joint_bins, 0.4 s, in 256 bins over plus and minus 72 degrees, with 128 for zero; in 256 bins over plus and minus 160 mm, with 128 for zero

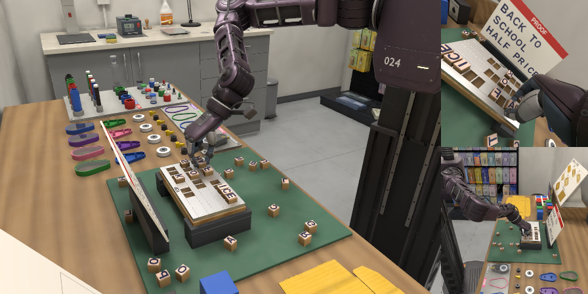R joints 81 69 -113 120 28 -58 91, 451 -275 87, 0 0 -100, 97 -23 0, 7, tips 13 25 105, 13 52 105, 6 38 53, -8 35 47, -18 35 43. Torso joints 746. Base. Camera 867 297 491, -57 -68 -46, -77 64 0

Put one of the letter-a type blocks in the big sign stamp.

128 128 128 128 128 128 128 27 127 115 132 126 141 131 128 128 128 128 128 128 128 128 128 128 128 128 128
